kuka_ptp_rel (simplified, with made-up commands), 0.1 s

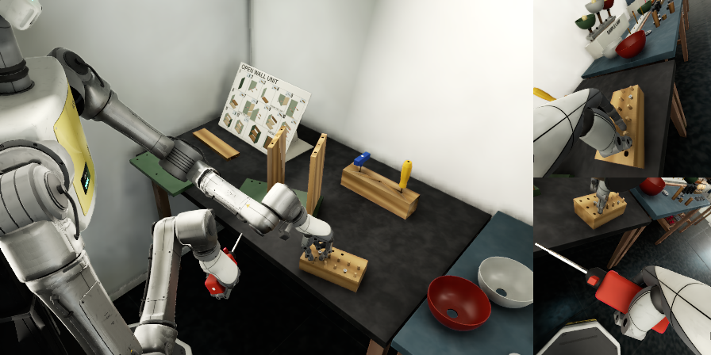R joints 15 27 -62 127 12 -110 107, 372 -86 827, -30 25 -92, 76 -52 -39, 0, tips 17 40 129, 24 58 132, 5 49 131, -11 57 130. L joints 39 7 -56 73 8 -63 52, 673 -53 812, 0 0 -100, -97 24 0, 5, tips 16 -35 135, 17 -65 135, 7 -47 80, -11 -43 71. Torso joints 822. Base. Camera 313 -802 1736, 21 76 -61, 96 -26 0

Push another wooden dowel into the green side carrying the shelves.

L: GRIP(0.9)
L: SET_thumb({thumb_x -0.3, thumb_y -4.6, thumb_z 0.5})
L: SET_index({index_x 0.4, index_y 3.5, index_z -0.2})
